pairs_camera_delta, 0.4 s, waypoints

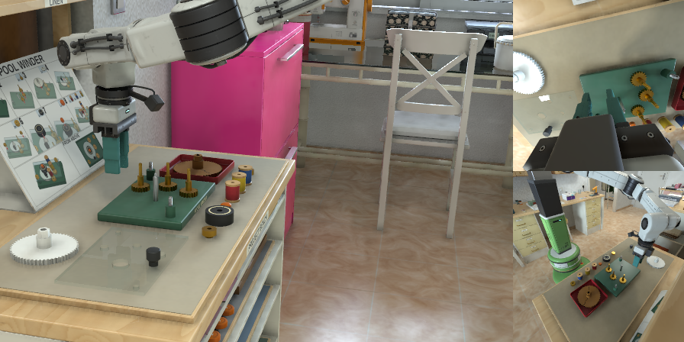R -270 -13 1396, -3 95 32, 21 -30 93, 29. Base. Camera 554, 3 -95 -32

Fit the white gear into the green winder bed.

position x=-70 y=+48 z=-125 rotation rx=-0.1 ry=-0.1 rz=+0.1 | base forward=+0 left=+0 turn_left=+0.0
